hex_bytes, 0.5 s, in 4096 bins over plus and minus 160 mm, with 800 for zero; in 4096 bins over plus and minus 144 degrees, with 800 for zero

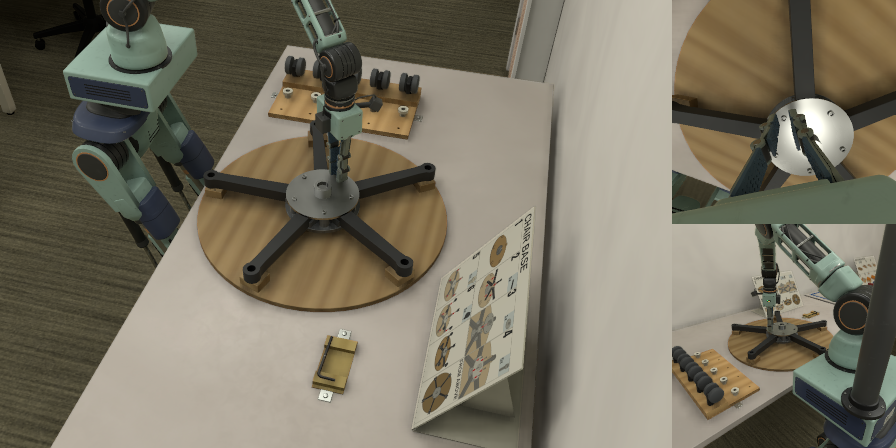R 20 1038 1238, 0 100 0, 51 0 -86, 20. Base. Camera 1116, 1 70 71, 100 -1 0

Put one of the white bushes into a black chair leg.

82D71D70D8008007F2AE9800800800
